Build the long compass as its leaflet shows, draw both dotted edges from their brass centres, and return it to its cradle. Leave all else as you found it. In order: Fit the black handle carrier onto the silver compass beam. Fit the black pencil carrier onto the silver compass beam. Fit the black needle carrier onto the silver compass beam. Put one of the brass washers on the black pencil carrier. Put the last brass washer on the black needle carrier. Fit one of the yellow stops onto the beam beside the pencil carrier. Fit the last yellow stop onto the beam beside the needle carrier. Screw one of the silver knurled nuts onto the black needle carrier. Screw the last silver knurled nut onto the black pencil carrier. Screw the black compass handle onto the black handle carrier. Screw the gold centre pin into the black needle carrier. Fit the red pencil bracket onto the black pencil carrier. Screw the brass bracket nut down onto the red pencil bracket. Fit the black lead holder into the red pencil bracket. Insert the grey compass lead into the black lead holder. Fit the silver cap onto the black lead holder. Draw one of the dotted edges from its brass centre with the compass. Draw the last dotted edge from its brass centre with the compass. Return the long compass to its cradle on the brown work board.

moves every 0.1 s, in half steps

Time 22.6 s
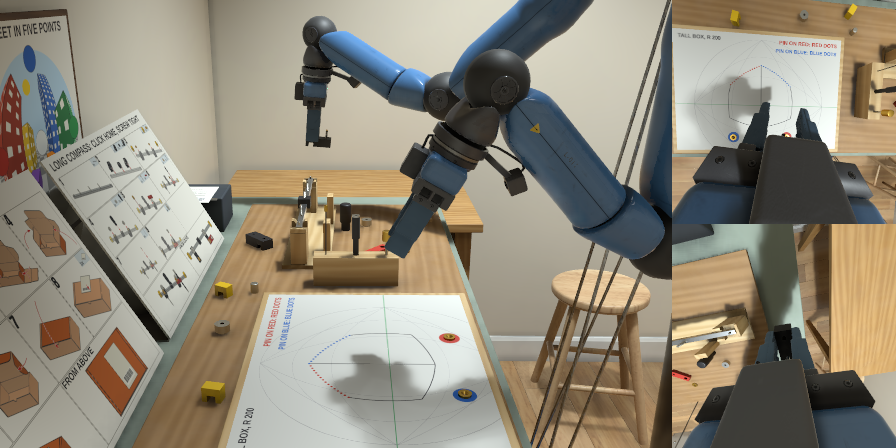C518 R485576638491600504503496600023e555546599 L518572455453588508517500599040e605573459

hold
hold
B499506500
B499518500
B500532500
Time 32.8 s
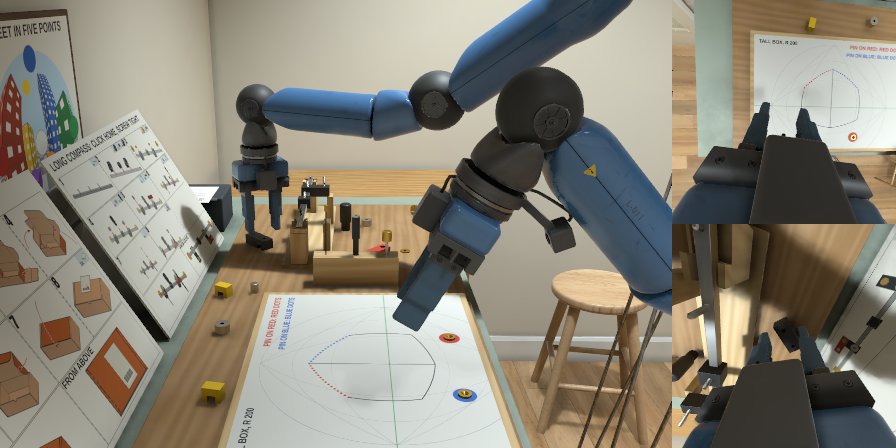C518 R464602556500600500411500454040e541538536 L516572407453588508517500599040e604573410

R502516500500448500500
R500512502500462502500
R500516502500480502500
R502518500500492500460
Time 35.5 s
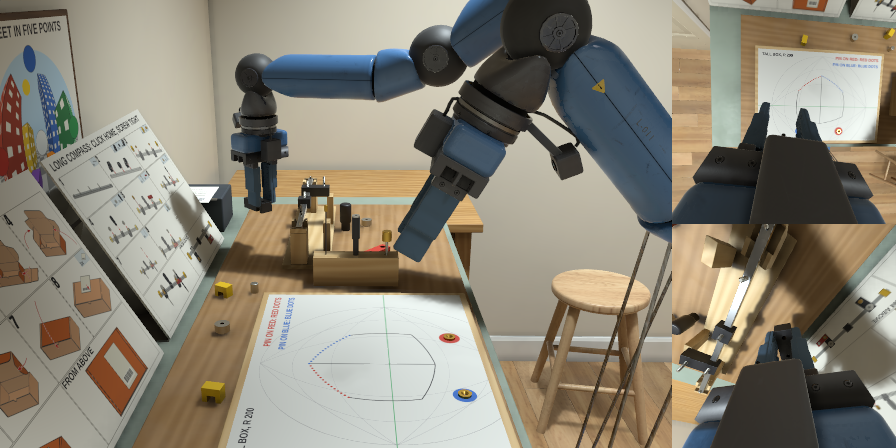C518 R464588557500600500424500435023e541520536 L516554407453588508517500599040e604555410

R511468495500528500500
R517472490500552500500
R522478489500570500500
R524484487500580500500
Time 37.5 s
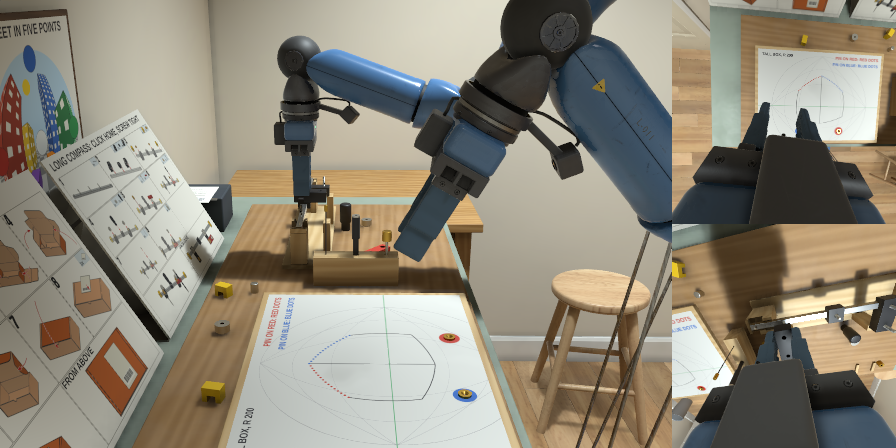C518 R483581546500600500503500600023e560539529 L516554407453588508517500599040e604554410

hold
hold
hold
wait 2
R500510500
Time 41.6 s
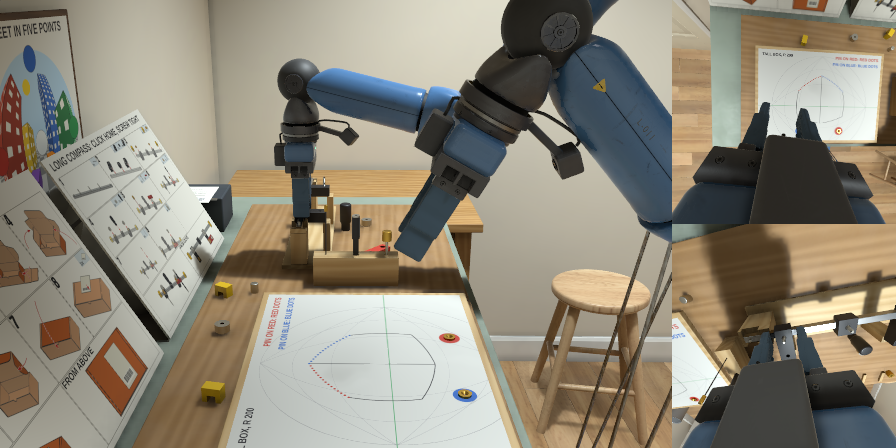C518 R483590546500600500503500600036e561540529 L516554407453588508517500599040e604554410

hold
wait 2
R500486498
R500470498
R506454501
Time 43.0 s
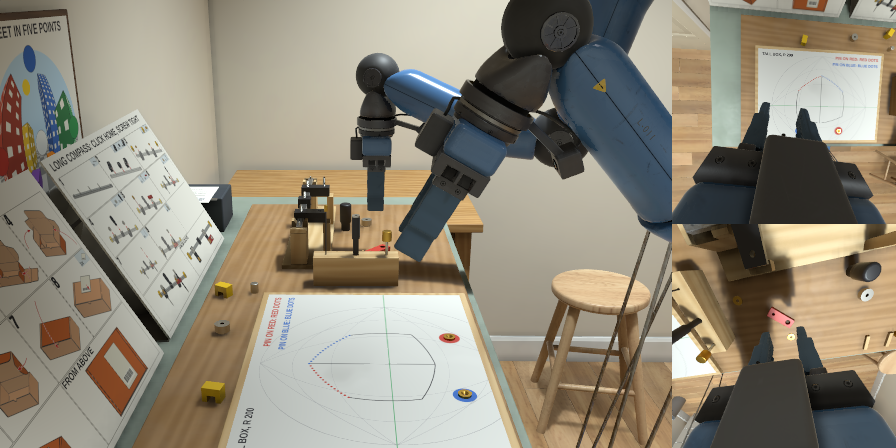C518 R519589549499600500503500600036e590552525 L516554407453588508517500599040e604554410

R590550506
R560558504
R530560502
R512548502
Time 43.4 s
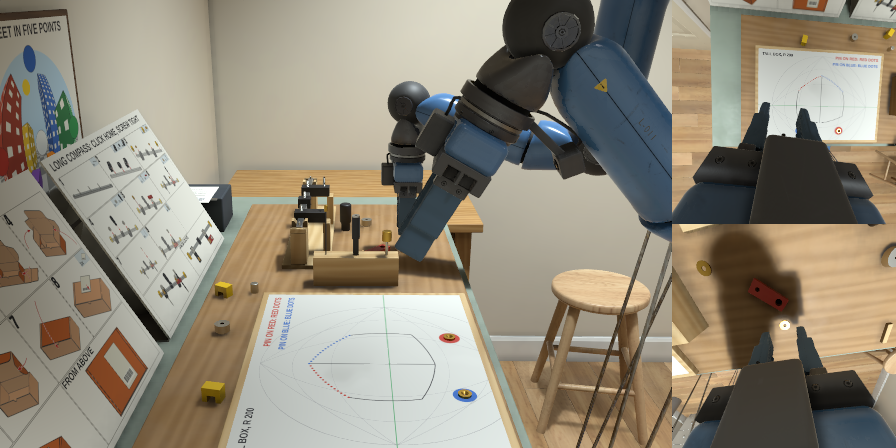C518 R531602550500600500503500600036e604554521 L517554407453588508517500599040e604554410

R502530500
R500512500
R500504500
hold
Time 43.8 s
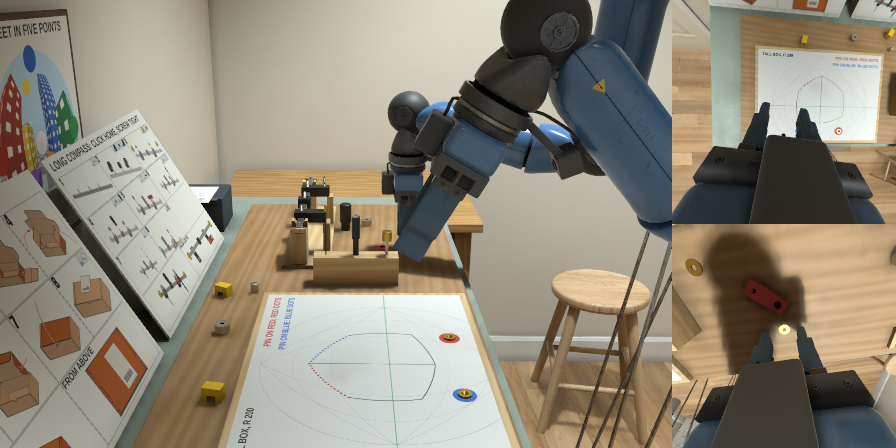C518 R531605550500600500503500600036e605554521 L516554407453588508517500599040e604554410

hold
hold
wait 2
R500512500
R500526500
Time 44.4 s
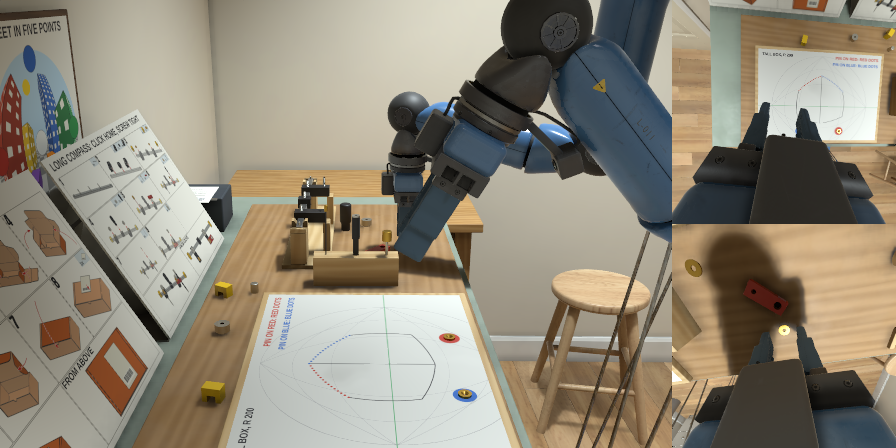C518 R531606550500600500503500600036e605554521 L516554407453588508517500599040e604554410

R502528500
R502522500
R500512500
R500504500
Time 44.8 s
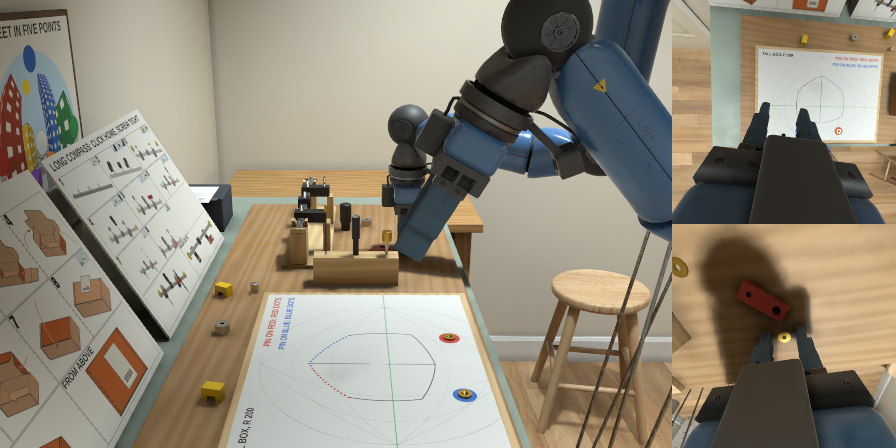C518 R531611550500600500503500600036e605554521 L516554407453588508517500599040e604554410

hold
R500500500500500500464
hold
hold
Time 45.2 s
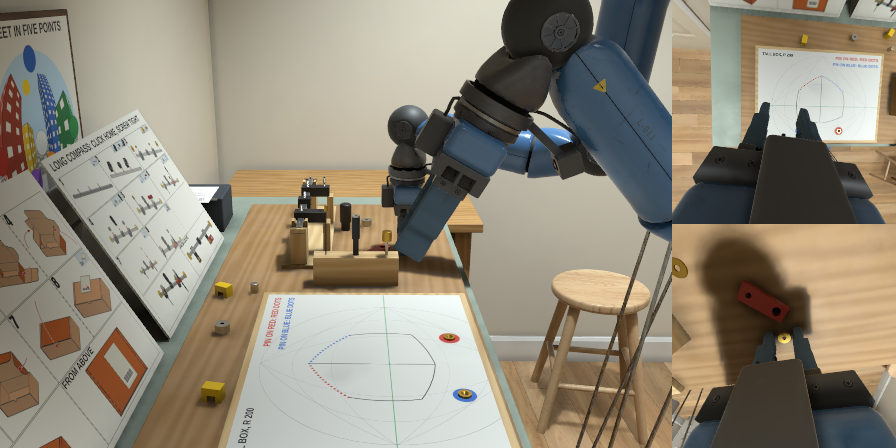C518 R531611550500600500503500600020e605554521 L516554407453588508517500599040e604554410

hold
hold
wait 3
R500484500
R495468505
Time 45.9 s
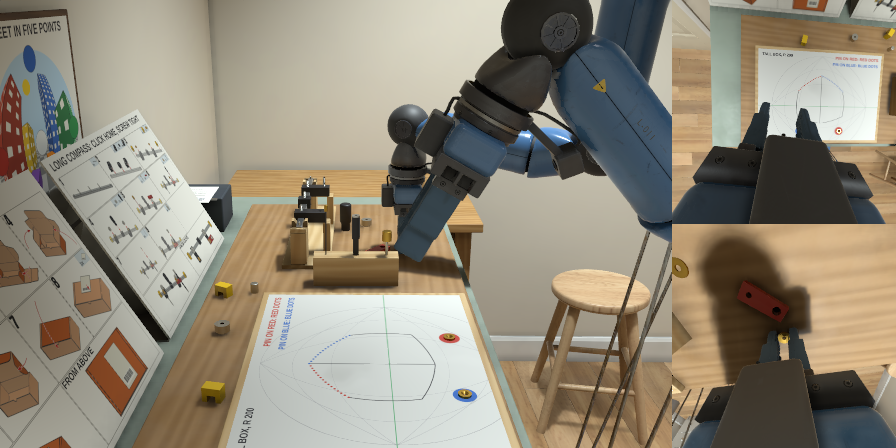C518 R531609550500600500503500600016e605554521 L516554407453588508517500599040e604554410

R475454519
R457446534
R439442550
R425442562
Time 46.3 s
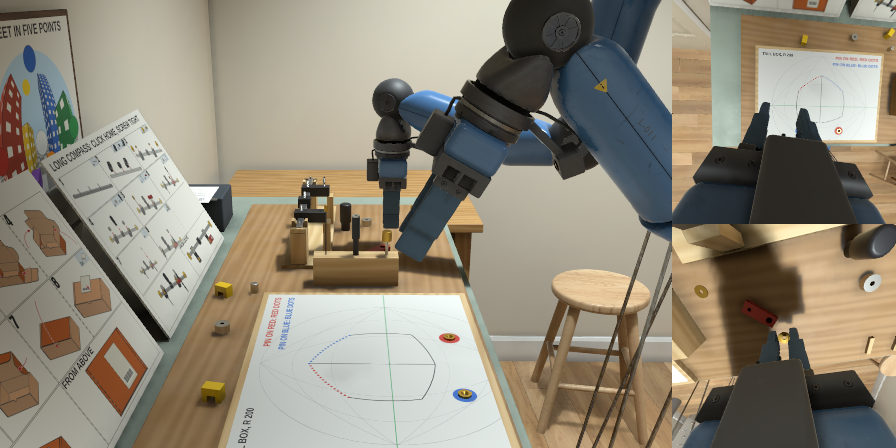C518 R522598557500600500503500600016e594553525 L517554407453588508517500599040e604554410

R418442565
R421442564
R422442564502500500500
R422442564
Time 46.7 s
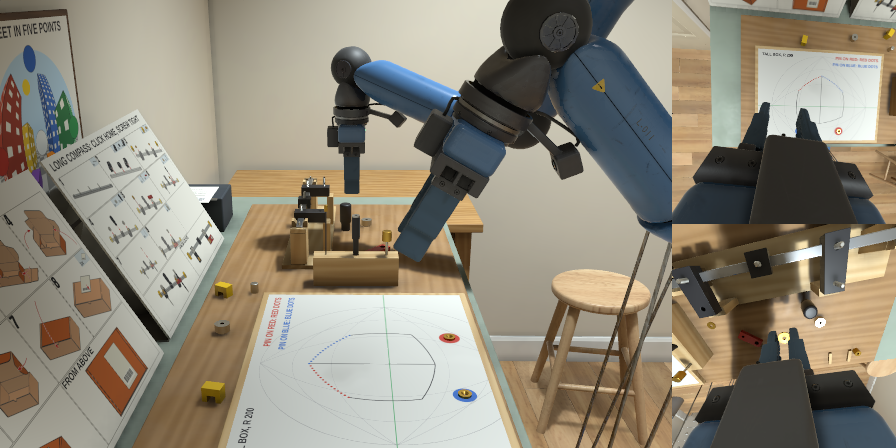C518 R504585571500600500503500600016e574545537 L516554407453588508517500599040e604554410

R425442562
R429448559
R439470550
R450496540
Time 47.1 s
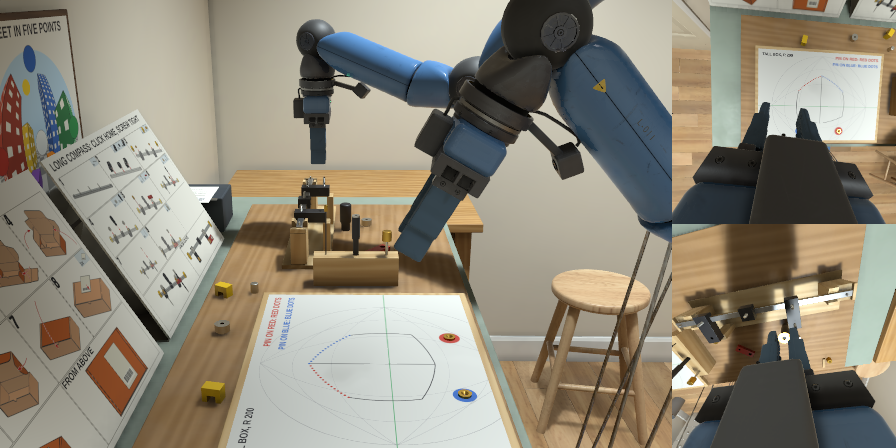C518 R488575584501600500503500600016e557532547 L516554407453588508517500599040e604554410

R468526524
R484546512
R495542505
R500526502
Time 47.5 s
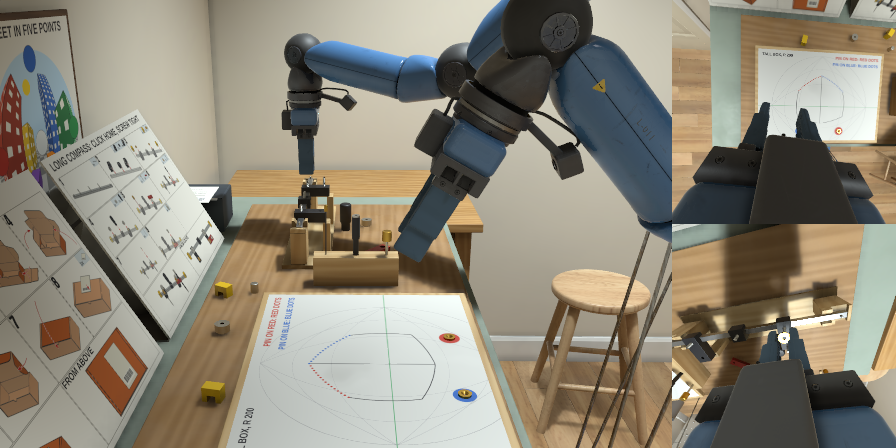C518 R484583588500600500503500600016e554528549 L516554407453588508517500599040e604554410

R502514498
hold
R500500500
hold
hold
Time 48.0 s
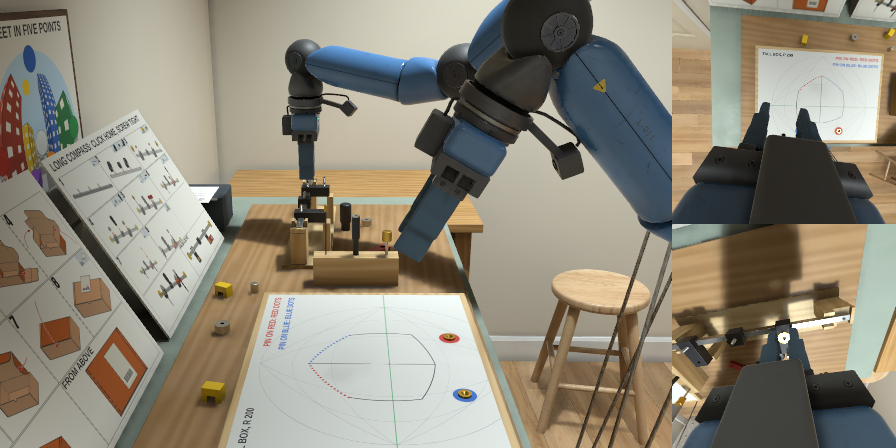C518 R484585588500600500503500600016e554528549 L516554407453588508517500599040e604554410

hold
hold
R500508500
R502516498498500500500
R502518498
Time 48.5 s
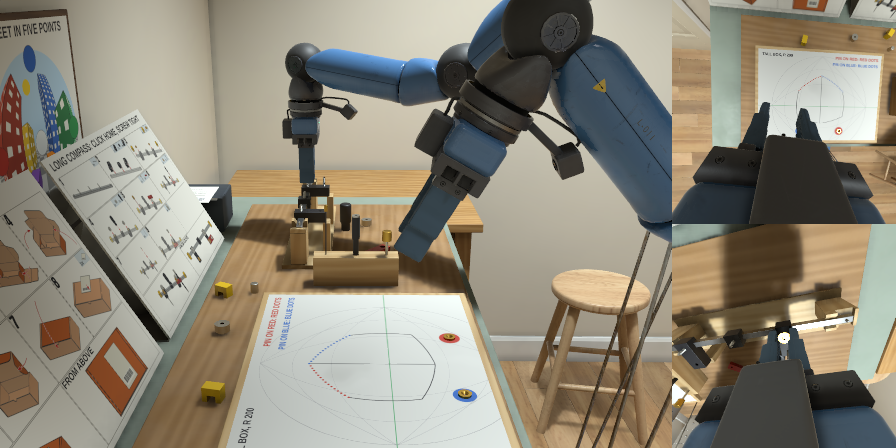C518 R484587588500600500503500600016e554528549 L516554407453588508517500599040e604554410

R500518500
hold
R500502500
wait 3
R500498500500500500514
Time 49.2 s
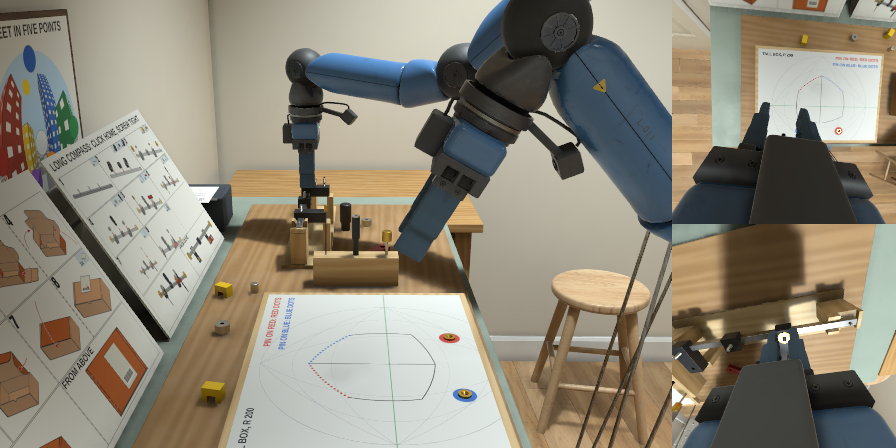C518 R484589588500600500503500600016e554528549 L516554407453588508517500599040e604554410

hold
hold
hold
hold
hold
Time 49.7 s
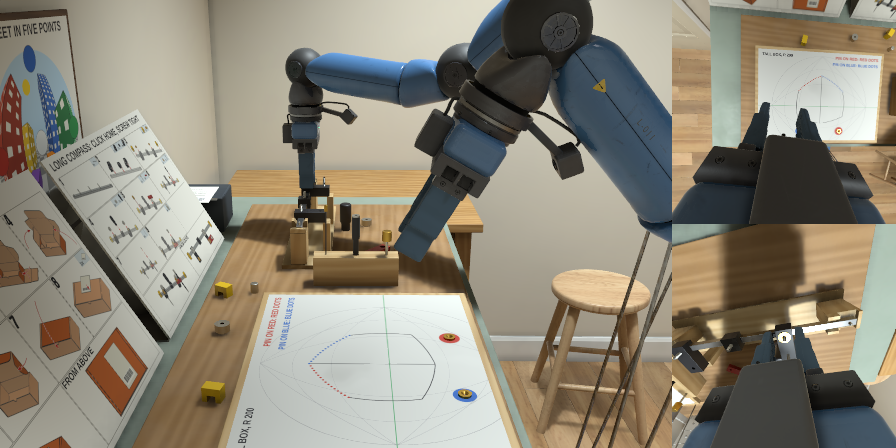C518 R484589588500600500503500600030e554528549 L516554407453588508517500599040e604554410

R500486500
R502470498500500500504
R505454491500504500500
R507446479500508500500
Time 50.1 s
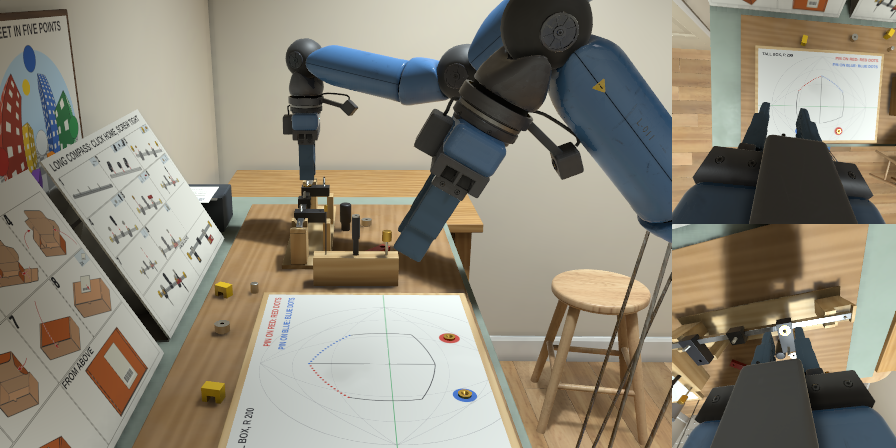C518 R484583587500600500504500600030e554529549 L516554407453588508517500599040e604554410

R514462456500516500500
R525486433500526500500
R530502411500534500500
R534512398500538500500
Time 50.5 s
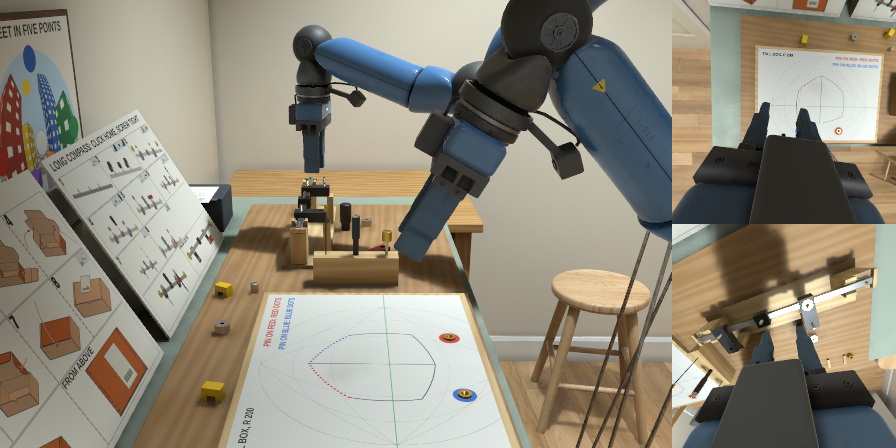C518 R489578573499600500522500597034e560537541 L516554407453588508517500599040e604554410

R537516394498540500500
R539518394498540500500
R537518394498540498500
R537518396498540498500
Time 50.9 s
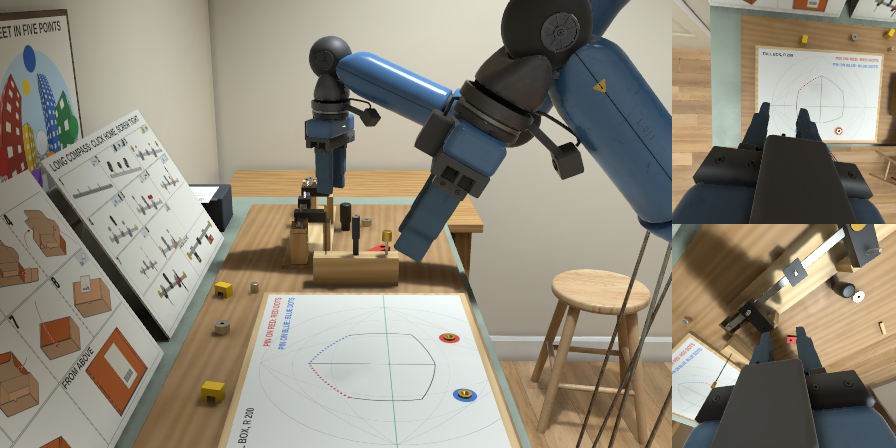C518 R497582550500600500551500586034e571545529 L516554407453588508517500599040e604554410

R534520402500538500500
R530530411500534500500
R523550433498524500500
R514570458498516500500
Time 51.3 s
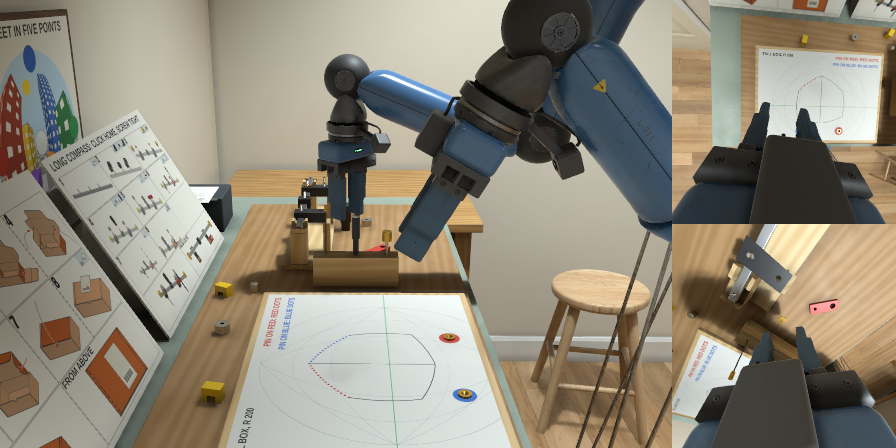C518 R504589531500600500570500571034e581550522 L516554407453588508517500599040e604554410

R507574481
R501566496
R500544502
R500524500
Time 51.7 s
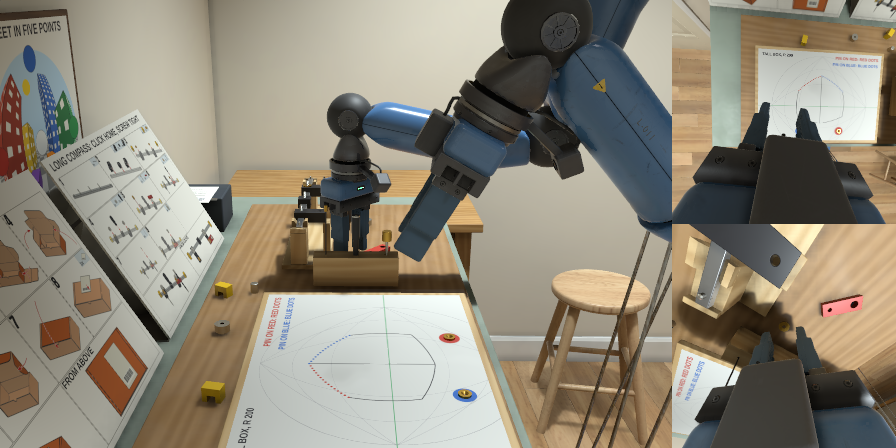C518 R505603528500600500573500569034e584551521 L516554407453588508517500599040e604554410

R500512500
hold
R502500500
hold
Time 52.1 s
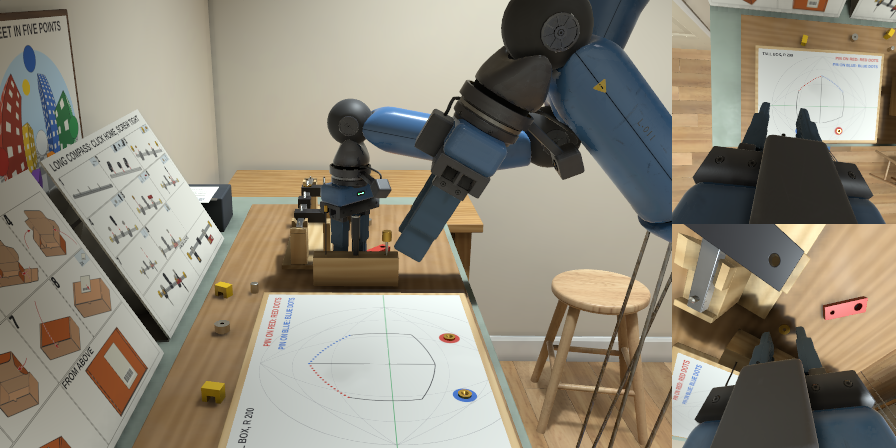C518 R505604528500600500573500569034e584551521 L516554407453588508517500599040e604554410

hold
hold
hold
R500512500
R500526500500502500500
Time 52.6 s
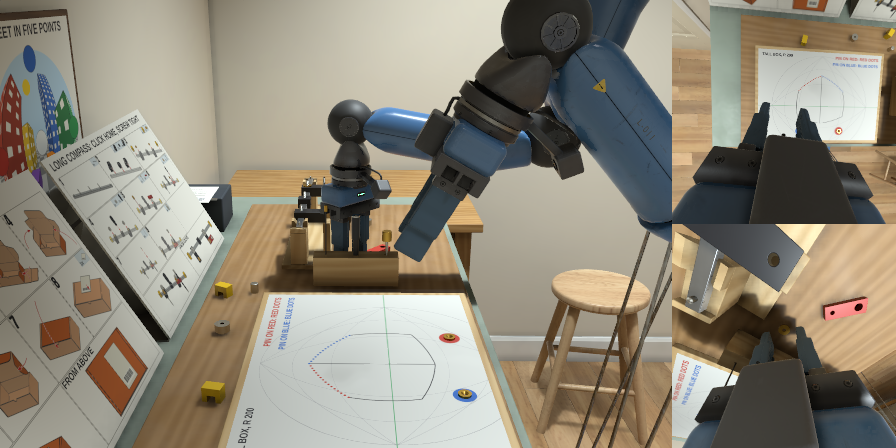C518 R505606528500600500573500569034e584551521 L516554407453588508517500599040e604554410

R500528500
R500524500
hold
hold
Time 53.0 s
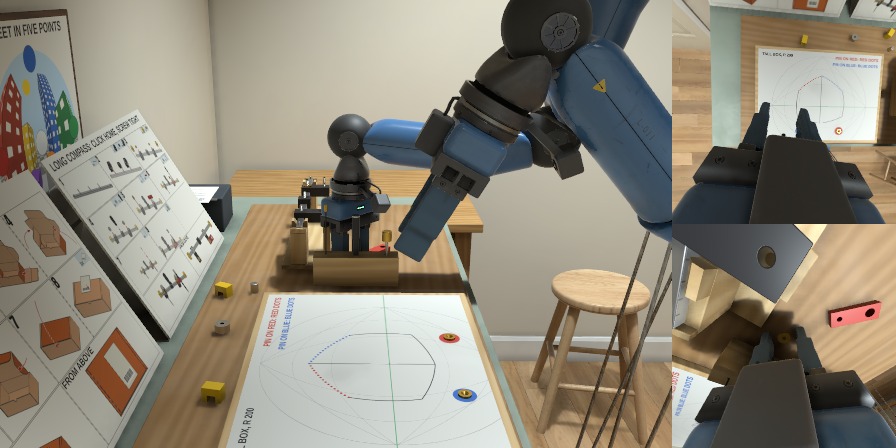C518 R505611528500600500573500568034e584551521 L516554407453588508517500599040e604554410

R500500500500500500466
hold
hold
hold
hold
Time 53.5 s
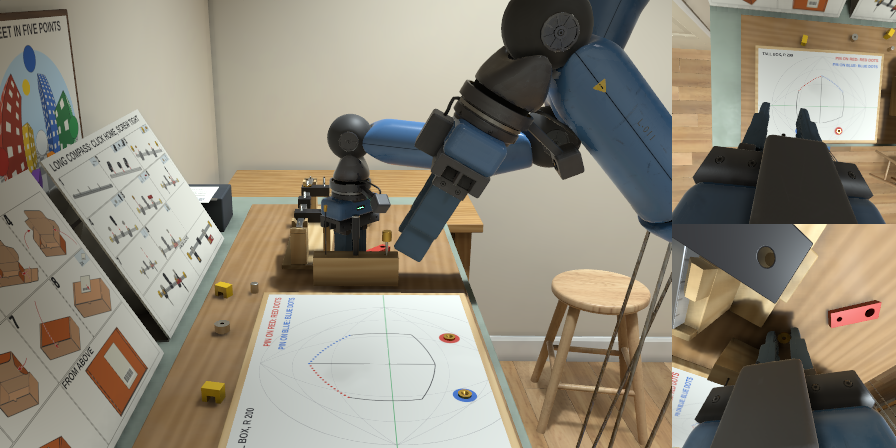C518 R505611528500600500573500568017e584551521 L516554407453588508517500599040e604554410

hold
hold
hold
R500486500
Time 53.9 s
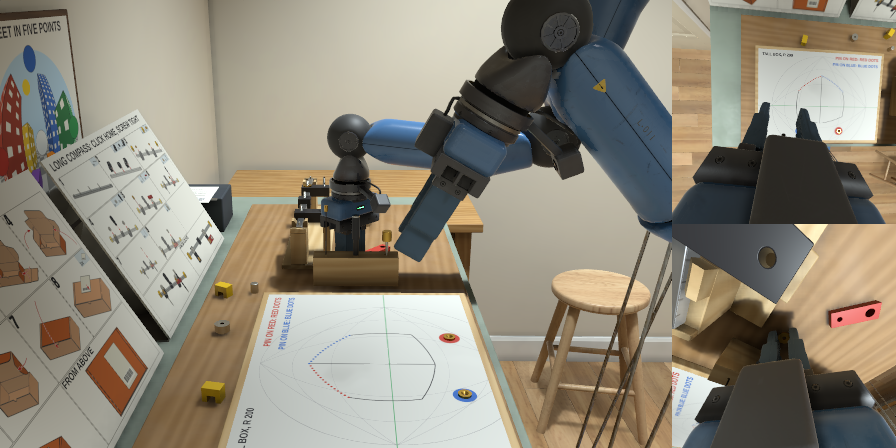C518 R505610528500600500573500568016e584551521 L516554407453588508517500599040e604554410

R500468500
R502440500
R500416502
R488408511
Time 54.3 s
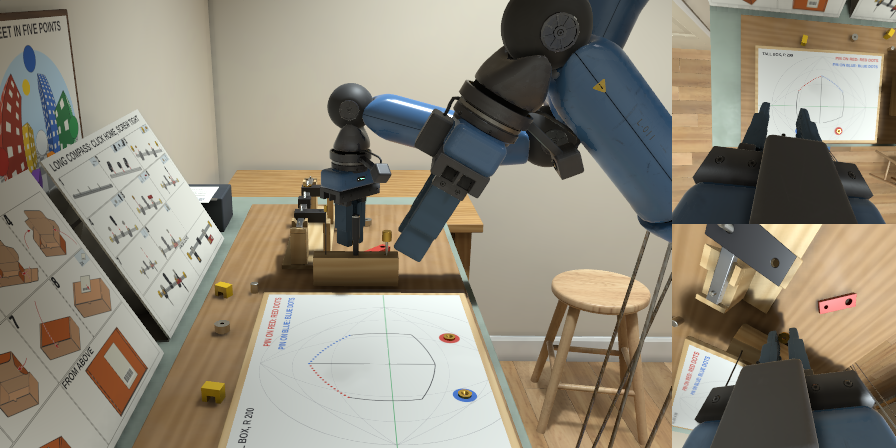C518 R504596529500600500573500568016e584551521 L516554407453588508517500599040e604554410

R473412520
R450430540
R432452557
R427468561
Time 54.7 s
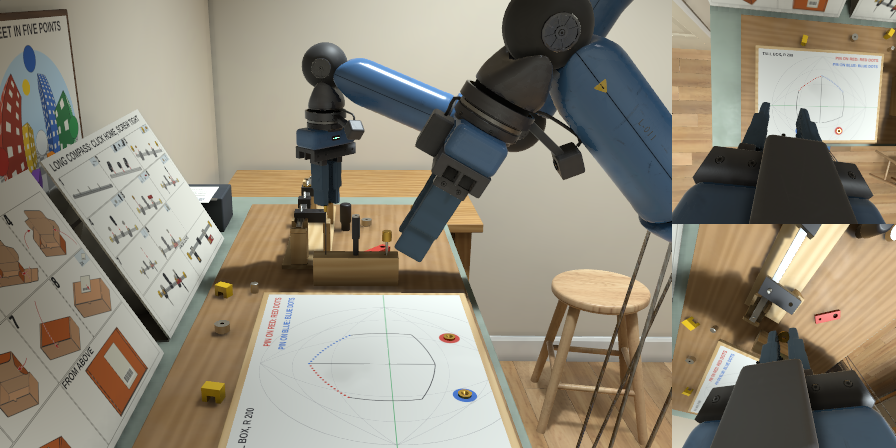C518 R492582538500600499573500568016e570545525 L516554407453588508517500599040e604554410

R434480553
R452496540
R470512526
R486520514
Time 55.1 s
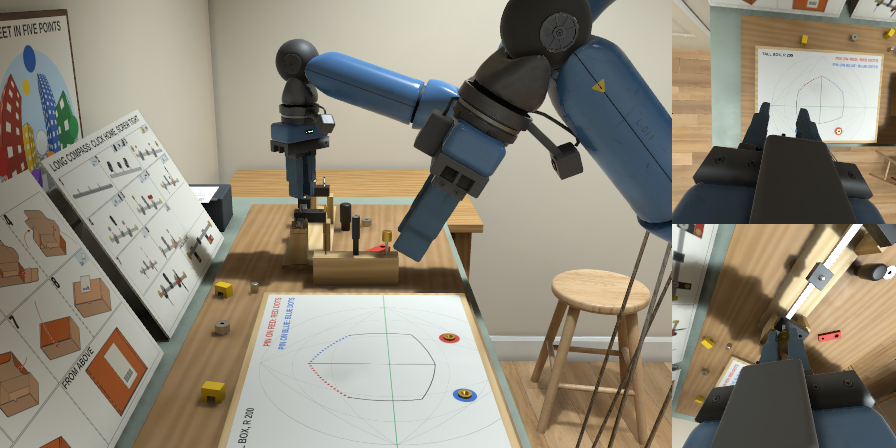C518 R483582546500600500573500568016e560539529 L516554407453588508517500599040e604554411

R495518503
R500512500
hold
hold
hold
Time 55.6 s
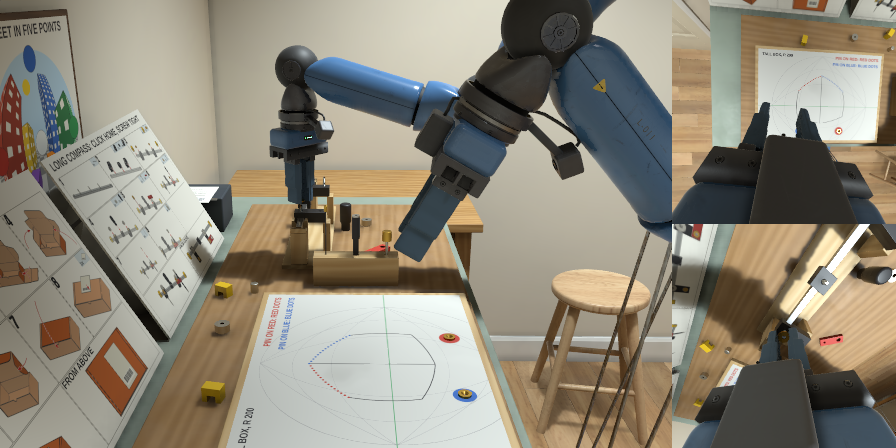C518 R483585546500600500573500568016e560539530 L516554407453588508517500599040e604554410

hold
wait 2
R502508498
R504516499
R502520498
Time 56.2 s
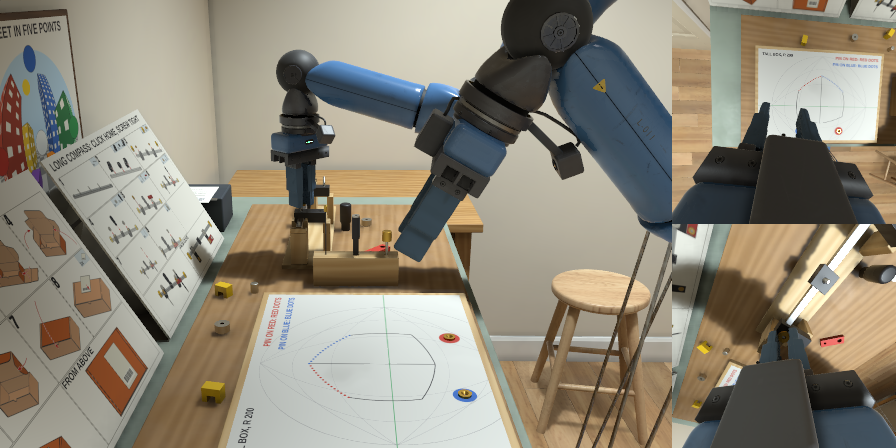C518 R483587546500600500573500568016e560539529 L516554407453588508517500599040e604554410

R500520500
R500512500
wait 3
R500500500500500500514
hold
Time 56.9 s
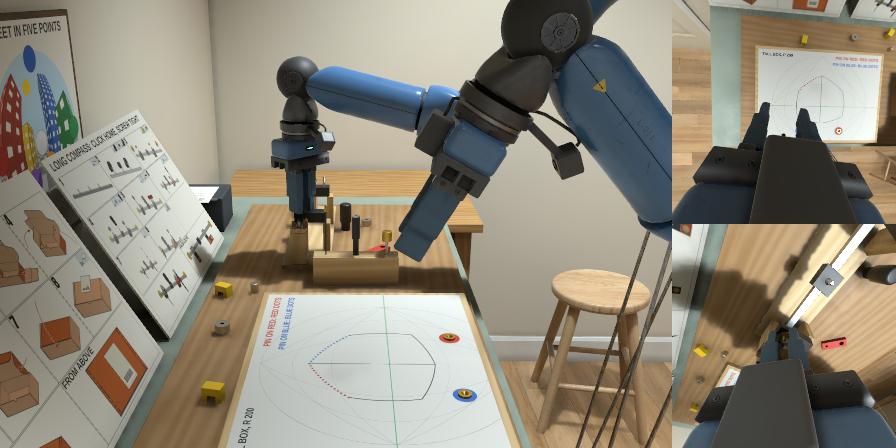C518 R483589546500600500573500568016e561539529 L516554407453588508517500599040e604554410

hold
hold
hold
hold
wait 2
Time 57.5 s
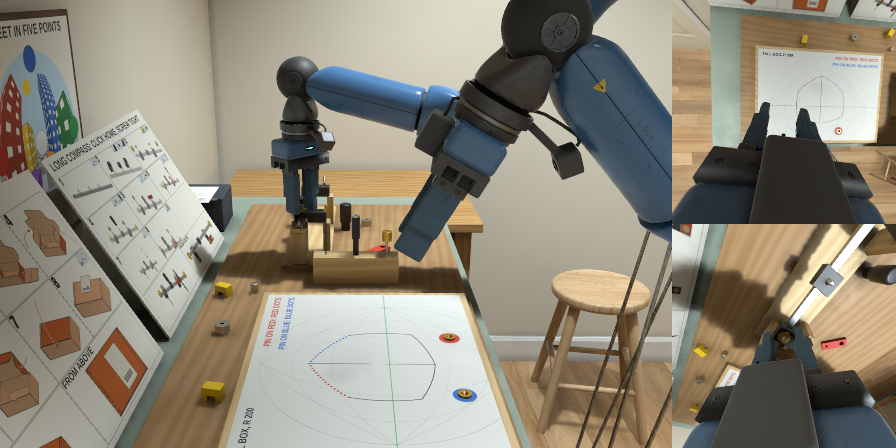C518 R483589546500600500573500568030e561539529 L516554407453588508517500599040e604554410

R500484500
R498468498500500500503
R490460484500498500500
R480460467500494500500
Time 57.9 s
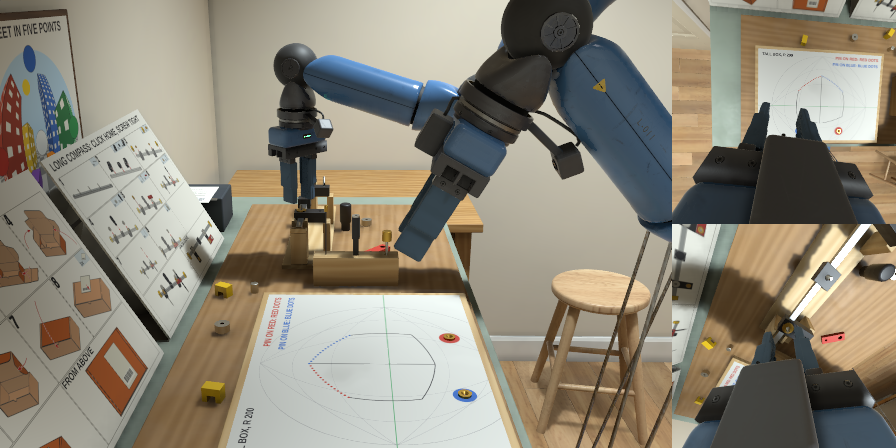C518 R481582544500600500572500569030e559538529 L516554407453588508517500599040e604554410

R462464442500490500500
R445472420500486500500
R436476406500484500500
R435476402500484500500
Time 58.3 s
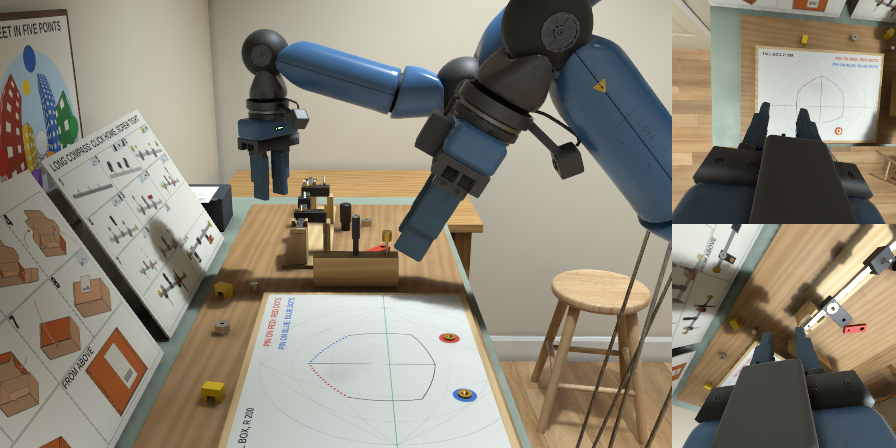C518 R469576526500600500564500576033e550532523 L516554407453588508517500599040e604554410

R435474404500484500500
R438474409500486500500
R448478420500488502500
R458482438500490502500
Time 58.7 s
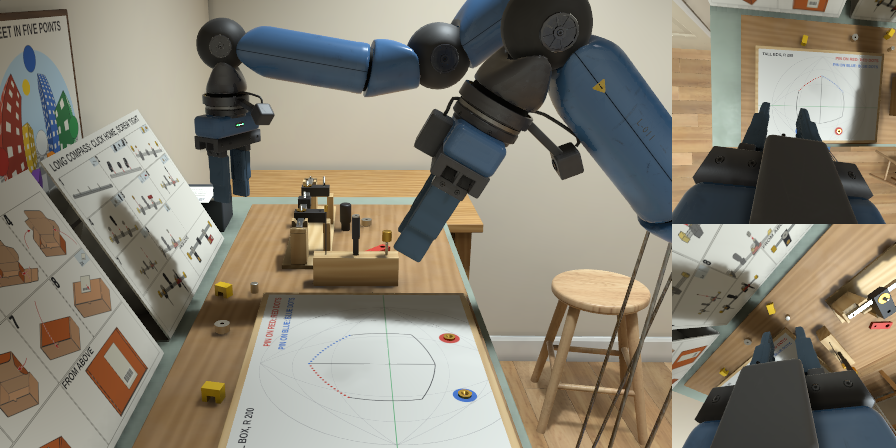C518 R457572507500600501556499583033e537518514 L516554407453588508517500599040e604554410

R472488458498492502500
R483492475
R493498489500498500500
hold
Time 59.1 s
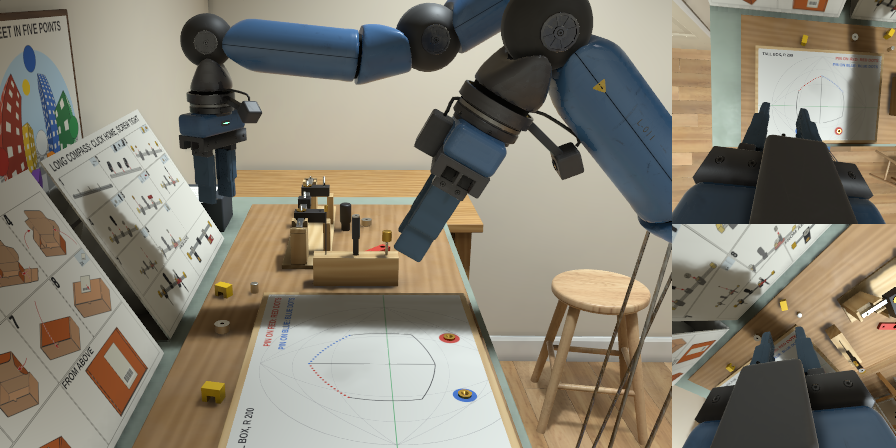C518 R453570502500600500554500584033e533511510 L516554407453588508517500599040e604554410

hold
hold
hold
R500506500e502510500 L500508500e500508500
R500520500e502522500 L500520500e500520500
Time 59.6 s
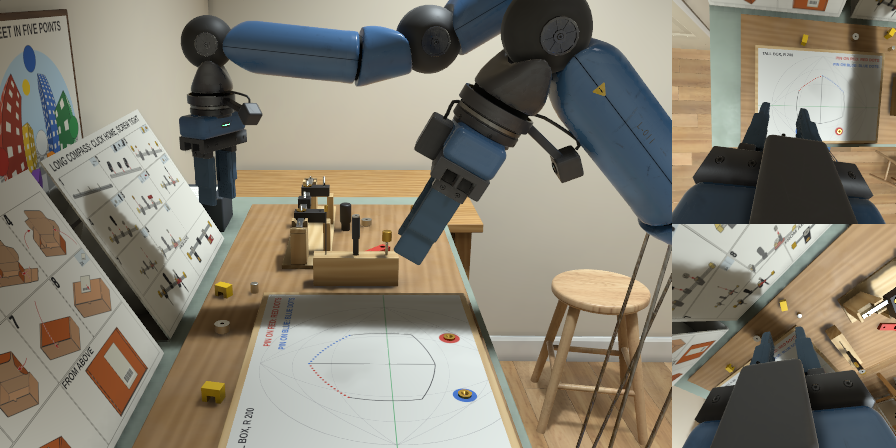C518 R453571502500600500554500584033e533512510 L516555407453588508517500599040e604555411

R500534500e500536500 L500534500e500534500
R500546500e500542500 L500544500e504542501
R500554500e500544500 L500554500e510542501
R500548500e500542500 L500548500e506540501
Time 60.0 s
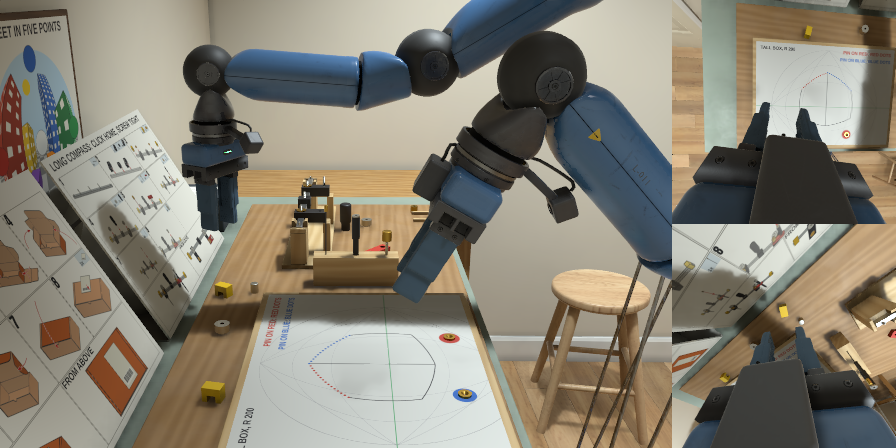C518 R453582502500600500554500584033e533520510 L516566407453588508517500599040e605564411

R500538500e500542500 L502540500e500540500
R500538500e500542500 L502538500e500542500
R500542500e500542500 L502542500e502542500
R500542500e502542500 L500542500e500542500
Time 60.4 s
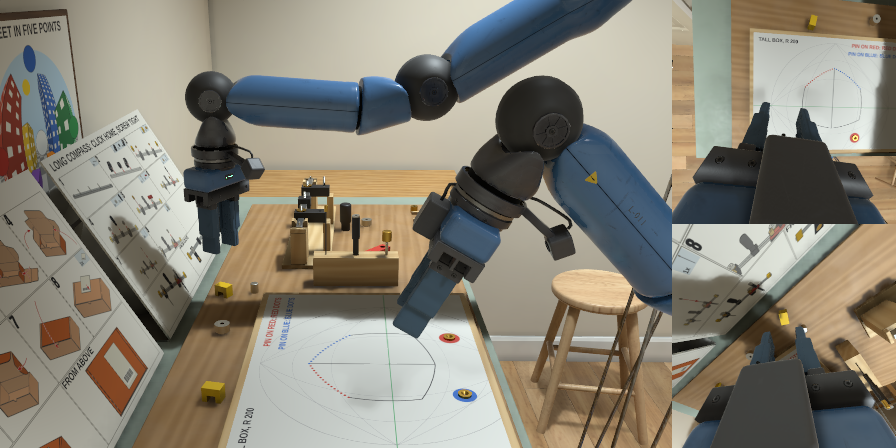C518 R453591502500600500554500584033e533530510 L517575407453588508517500599040e606573411

R500540500e502544500 L500540500e500542500
R500538500e502544500 L500538500e498542500
R500534500e500542500 L500534500e494542499
R500524500e500540500 L500524500e488538498
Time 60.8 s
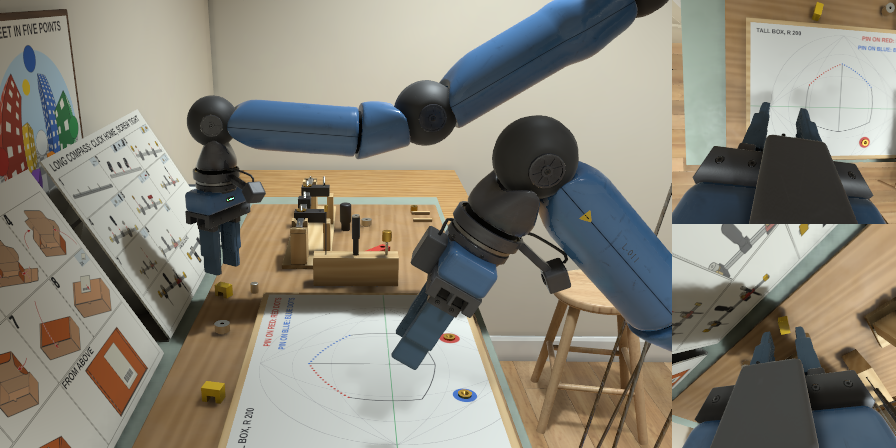C518 R453600502500600500554500584033e533539510 L516583407453588508517500599040e605582411

R500510500 L500512500
L500502500
hold
hold
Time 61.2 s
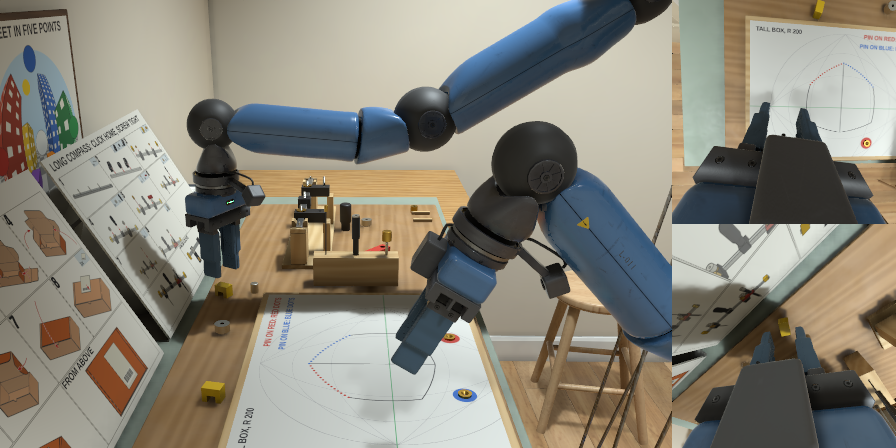C518 R453600502500600500554500584033e533541510 L516584407453588508517500599040e604585410

hold
R502516502500496500500
R502530502500494500500
R502532502
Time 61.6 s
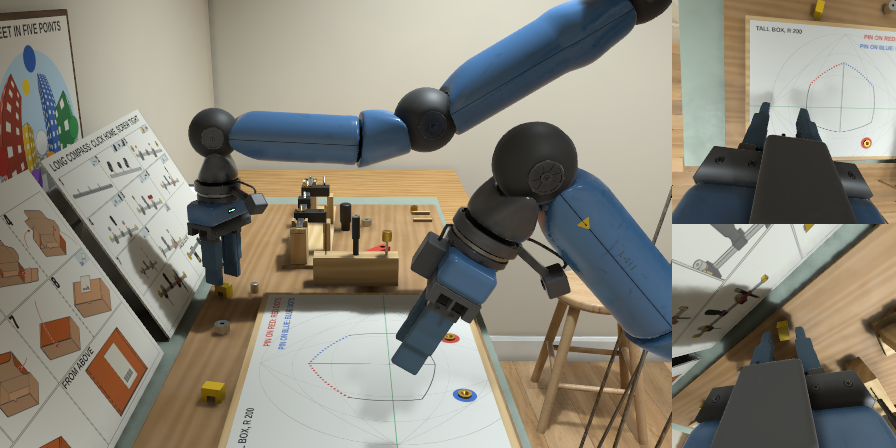C518 R454604502500600500552500586033e533542511 L516584407453588508517500599040e604585410

R502526500500498500500
R500516500
hold
hold
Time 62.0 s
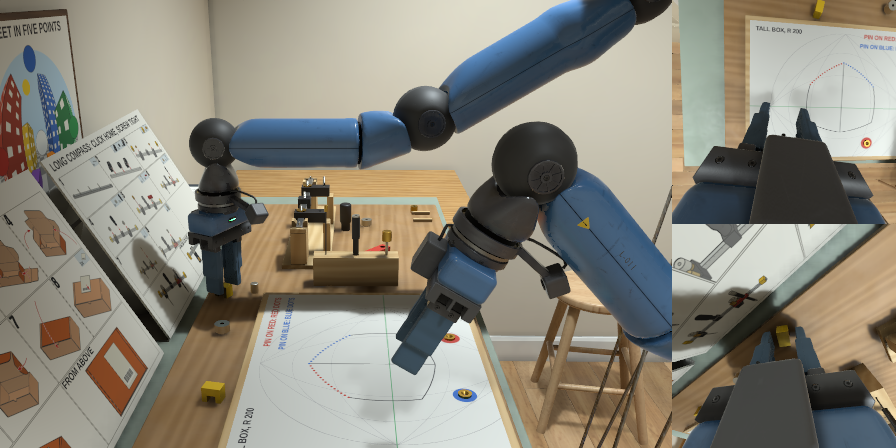C518 R454607502500600500551500586033e533541511 L516584407453588508517500599040e604585410

R502498500500500502467
hold
R500500500
hold
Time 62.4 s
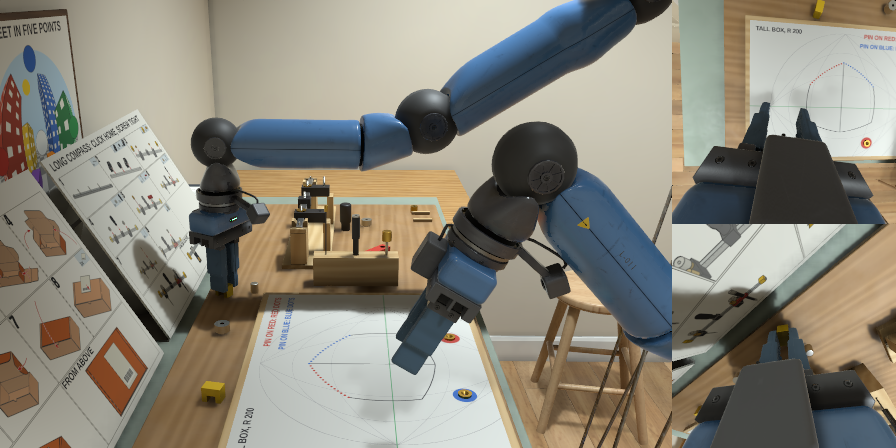C518 R454607502499600500551500586015e533542511 L516584407453588508517500599040e604585410

hold
hold
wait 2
R502486502
R503474508500498500500
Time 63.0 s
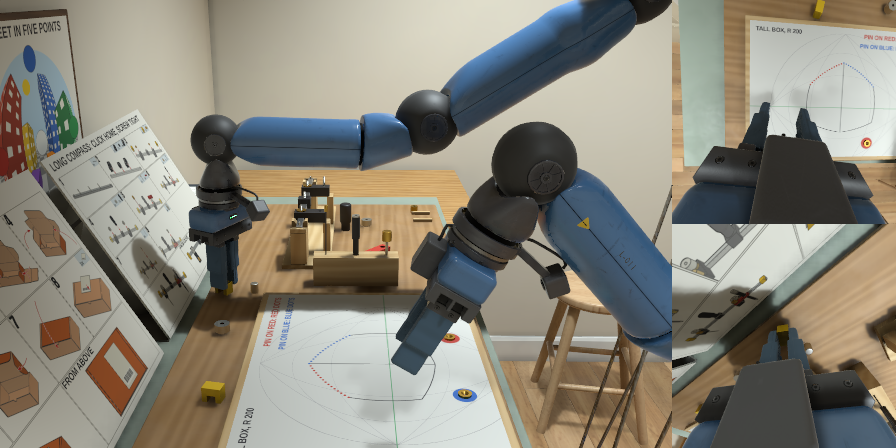C518 R454605503499600500551500586015e534543511 L516584407453588508517500599040e604585410

R510468532500496498500
R518468559500492498500
R525468584498488500500
R530468601500488500500
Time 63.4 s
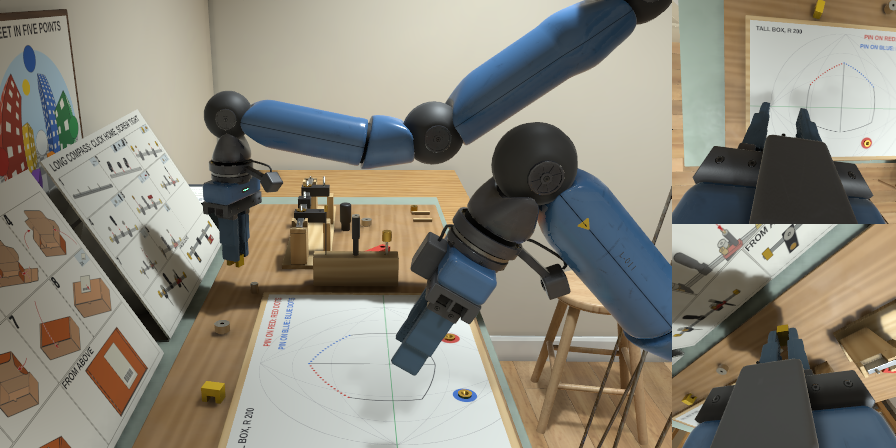C518 R458598517499600499545501589015e537548517 L516584407453588508517500599040e604585410

R532468607500486500500
R532468607502486502500
R530468605501486504500
R530468605503486505500
